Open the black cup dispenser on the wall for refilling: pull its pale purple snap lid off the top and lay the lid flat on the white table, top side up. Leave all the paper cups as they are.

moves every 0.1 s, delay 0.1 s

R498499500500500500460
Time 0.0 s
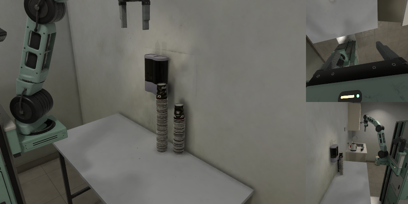C522 R486515451500600500566500425110e411497455

R499501508500500499460
R499504520501500499460
R500508535502500498500
R501510545503500497500
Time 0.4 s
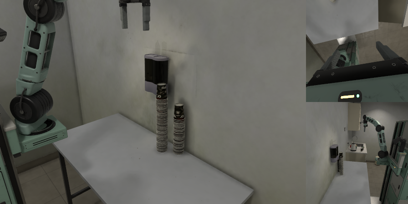C522 R486517458501600501566500425083e409497457

R501512552504500495460
R501512555504500495463
R501512556505500495500
R502513557506500494500
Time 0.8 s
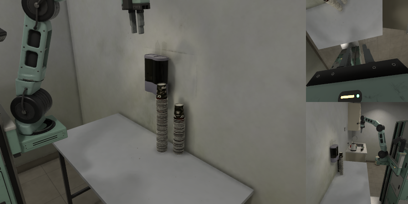C522 R487521478507600506566500425033e406496460

R503513556506500493500
R502512556506500493500
R502512556506500493500
R502512556506500493500
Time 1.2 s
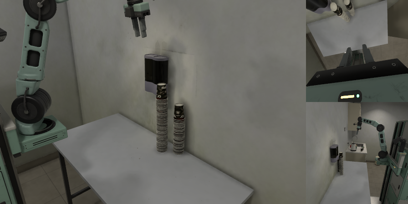C522 R489527501515598513566500425033e404495464

R502512556507499493500
R502512556507499493500
R503512555507500493500
R503513556507500493500
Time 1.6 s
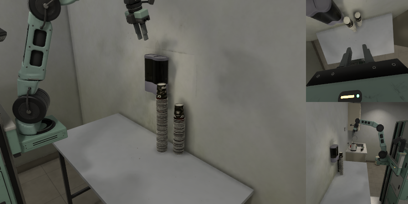C522 R490532524524595522567500425033e404496468

R503513556507500493500
R504513556506500493500
R504513555506500493500
R505514555506500493500
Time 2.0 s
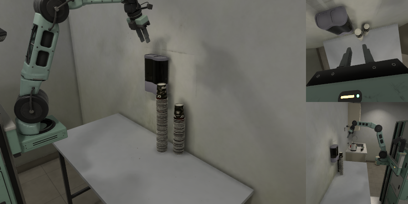C522 R493538547533590530566500425033e408498474

R507514554505500494500
R508514554505500494500
R510516553505500494500
R511517552504500495500
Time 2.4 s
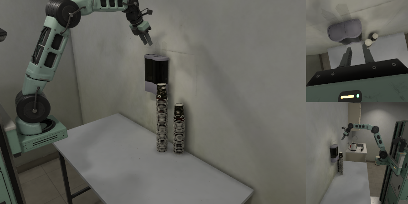C522 R496544569540584536566500425033e415502483

R514519549503500496500
R516520545
R517519537
R517517527501500499500
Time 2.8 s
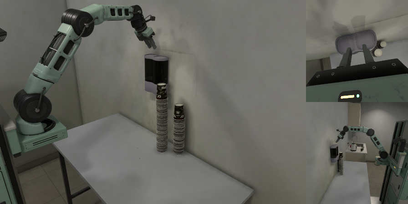C522 R502553589543582538566500425033e423512498

R513512517
R509508510
R504503504
hold
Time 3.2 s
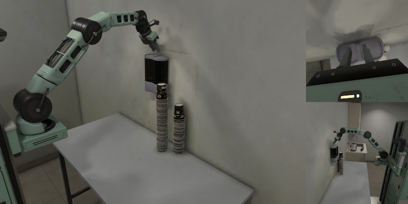C522 R507558596544581539566500425033e429521506

hold
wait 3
R498497499
hold
hold
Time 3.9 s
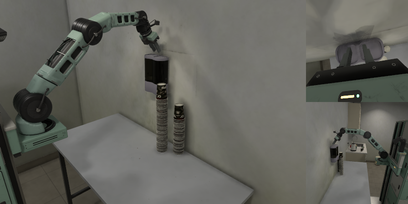C522 R508558596544581539566500425033e429521506

hold
R498506498
R497512497
R497513497
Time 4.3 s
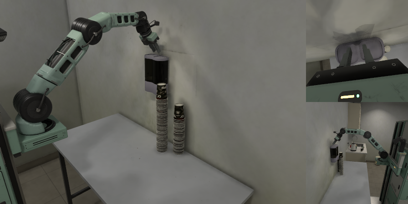C522 R507560595544581539566500425033e429520506

R497510498
R498507499
R498505499
R499502500
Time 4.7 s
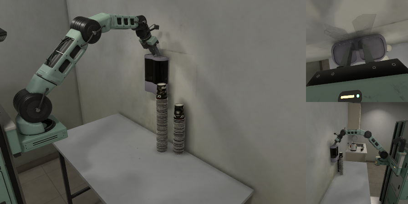C522 R507564595544581539566500425033e429520505

hold
hold
R498501500
R498502500
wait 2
R498502500500500500467
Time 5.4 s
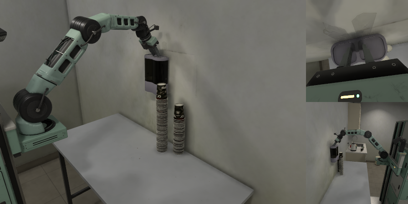C522 R507564595544581539566500425033e428520505

hold
hold
hold
R498502500499500501500
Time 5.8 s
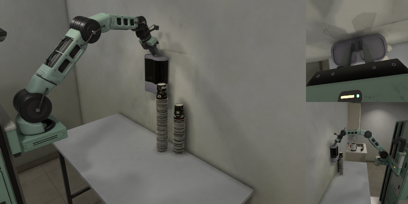C522 R507564595544580540567500425017e428519505

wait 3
R499501499
R499498499
R499494499
R499489499
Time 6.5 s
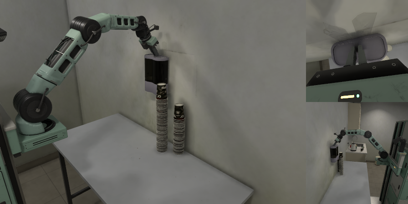C522 R507564595544581539566500425009e428520505

R498485499
R498485500
R498485500
R499487500
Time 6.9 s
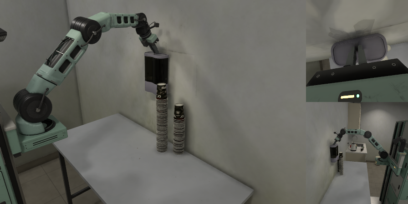C522 R507559595544581539566500425009e429520506

R499491499
hold
hold
hold
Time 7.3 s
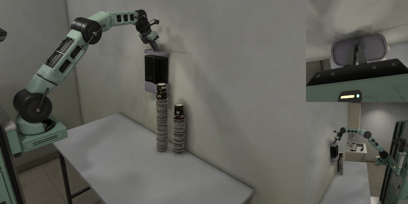C522 R507557595544581539566500425009e429520506

R489496493
R477494485e485476478
R465494476
R458499471
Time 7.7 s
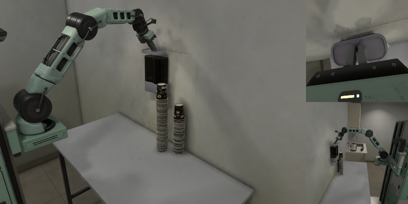C522 R502555591544581539566500425009e425516502

R454506468
R454514468
R458525471
R461534474
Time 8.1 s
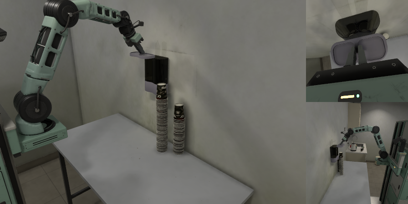C522 R482561577544581539566500425009e408500485

R468543478
R474549482
R481552486
R485554490
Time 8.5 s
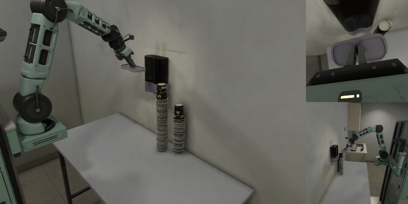C522 R472578571544581539566500425009e402498482

R489556493
R492556495
R494557496
R495557498
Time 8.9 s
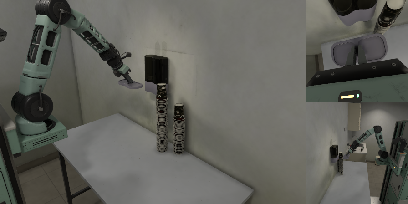C522 R468601568544581539566500425009e403500489

R496557499
R497557498
R498556498
R499555498
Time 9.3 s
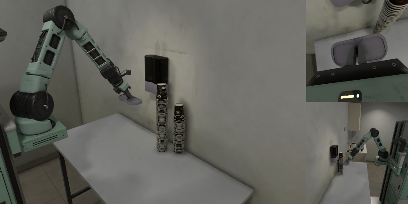C522 R467625567544581539567500425009e399509510

R498557498e488547554
R498557498e490552550
R498557498e494553544
R498557498e498554537
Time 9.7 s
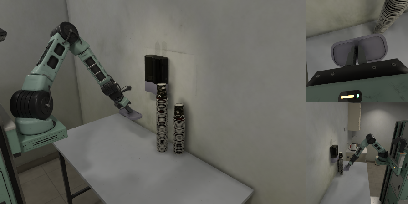C522 R467649567544581539566500425009e394528532

R497557498e499556532
R498557499e500557528
R498557498e501558524
R498556499e502557519
